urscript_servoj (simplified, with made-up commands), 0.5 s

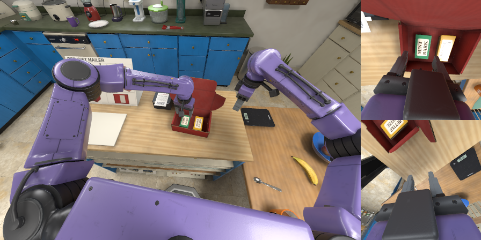R joints 87 41 103 89 -45 -128 29, 543 -196 218, -3 1 -100, 90 -44 -3, 40. L joints 109 21 59 92 -57 -75 76, 533 61 113, 11 -1 -99, -16 -99 -1, 66. Torso joints 830. Base. Head 10 56. Camera 118 9 655, 55 10 -83, 17 -98 0
right: servoj([1.5245, 0.7222, 1.8003, 1.5537, -0.7803, -2.2390, 0.5129])
right: rq_move(147)
left: servoj([1.9012, 0.3677, 1.0331, 1.5977, -0.9865, -1.3025, 1.3208])
left: rq_move(76)
set_torso([0.830])
set_base([0.000, 0.000, 0.0000])
set_head([0.1745, 0.9762])

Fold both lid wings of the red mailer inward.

right: servoj([1.5392, 0.2772, 1.8878, 0.9165, -0.8028, -2.3971, 0.0318])
left: servoj([1.9190, 0.5307, 1.2213, 1.5154, -0.7177, -1.7205, 0.4532])
left: rq_move(147)
set_base([0.000, 0.000, 0.0003])
